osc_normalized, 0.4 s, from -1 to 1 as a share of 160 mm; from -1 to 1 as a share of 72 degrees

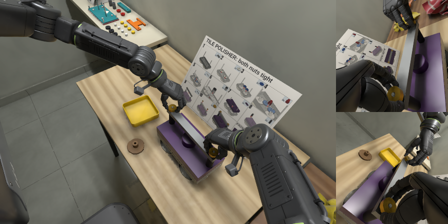R 497 -97 169, 0 0 -100, 3 100 0, 23, tips 12 21 104, 20 57 106, 5 58 105, -8 36 47, -18 35 43. L 504 114 168, 0 0 -100, -65 76 0, 24, tips 13 -20 105, 20 -56 106, 5 -58 105, -8 -36 47, -18 -35 43. Base. Camera 213 -239 724, 38 49 -79, 80 -60 0

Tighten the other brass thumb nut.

[0.002, 0.000, -0.001, 0.000, 0.000, 0.000, 0.79, -0.005, -0.020, 0.003, 0.001, 0.006, 0.000, 0.000, 0.011, 0.000, 0.000, 0.000, 0.000, 0.000, 0.000, 0.000, -0.004, -0.005, 0.001, 0.000, 0.000, 0.247, 0.22, 0.000, 0.038, 0.002, 0.003, -0.042, 0.002, 0.001, -0.035, 0.003, 0.000, 0.000, 0.000, 0.000, 0.000, 0.000, 0.000, 0.000, 0.000]
